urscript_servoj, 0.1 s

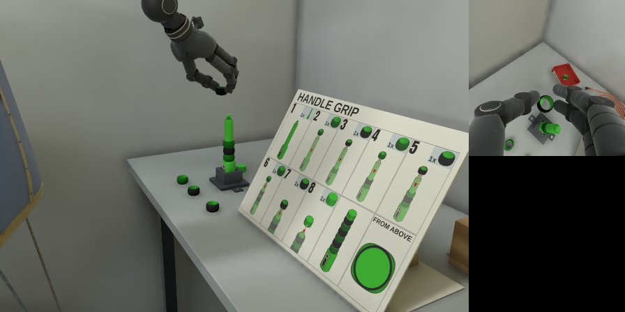R joints 127 0 -98 122 -57 -16 -115, 572 334 253, 51 47 -72, 81 -55 21, 21, tips 0 -23 176, 15 19 178, -15 23 178. Torso joints 545. Camera 521 -776 431, 7 94 -32, 100 -8 0
servoj([2.2195, 0.0064, -1.7159, 2.1222, -0.9973, -0.2869, -2.0096])
rq_move(219)
set_thumb([0.000, -0.023, 0.176])
set_index([0.015, 0.019, 0.178])
set_middle([-0.015, 0.023, 0.178])
set_torso([0.545])

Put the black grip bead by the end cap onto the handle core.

servoj([2.1938, 0.0760, -1.7420, 2.1793, -0.9862, -0.3173, -2.0421])
rq_move(244)
set_thumb([0.000, -0.020, 0.175])
set_middle([-0.015, 0.018, 0.177])
